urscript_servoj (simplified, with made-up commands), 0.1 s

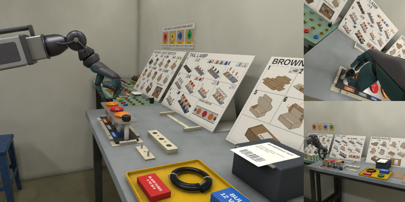R joints -13 102 28 -4 -66 6, 640 143 95, 0 -1 -100, 99 14 0, 28, tips 15 26 122, 24 69 123, 6 69 122, -8 30 72, -18 31 66. Torso joints 510. Base. Camera 727 -732 282, 9 97 -23, 100 -9 3
servoj([-0.2306, 1.7812, 0.028, -0.0687, -1.1440, 0.0960])
rq_move(179)
set_thumb([0.015, 0.026, 0.122])
set_index([0.024, 0.069, 0.123])
set_middle([0.006, 0.069, 0.122])
set_ring([-0.008, 0.030, 0.072])
set_little([-0.018, 0.031, 0.066])
set_torso([0.510])
set_base([0.000, 0.000, 0.0000])

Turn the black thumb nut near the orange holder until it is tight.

servoj([-0.1313, 1.7702, 0.042, 0.2896, -1.1874, -0.4915])
rq_move(178)
set_index([0.024, 0.070, 0.123])
set_ring([-0.009, 0.031, 0.075])
set_little([-0.017, 0.032, 0.070])
set_base([0.000, 0.000, 0.0001])
